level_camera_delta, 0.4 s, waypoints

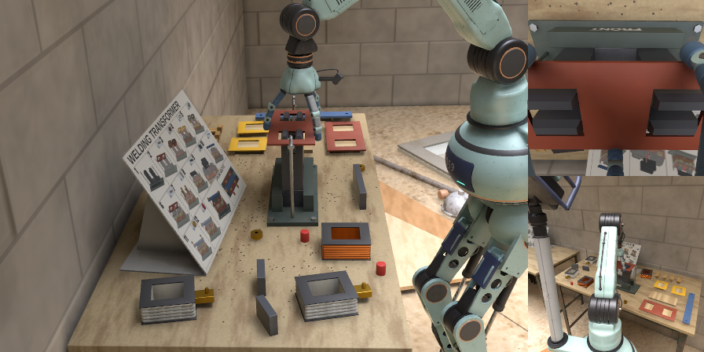R 64 611 1566, -1 100 0, -55 0 -84, 140, tips 0 -81 146, 64 31 149, -71 40 146. Base. Camera 802, -2 43 90, 100 4 0

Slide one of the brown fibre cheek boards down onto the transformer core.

R502563500503500527485t500506502i488499502m519490506
